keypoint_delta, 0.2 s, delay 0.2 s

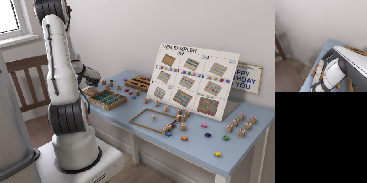R -358 600 1359, -30 92 26, 65 -1 76, 78, tips 22 -2 177, 21 134 179, 9 62 94, -14 57 84, -30 58 75. Base. Camera 623, -4 43 90, 100 8 0

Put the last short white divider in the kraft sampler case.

R500498500509501512490501490t500506501i500493501m500502496r499502496l500501497 B500500500
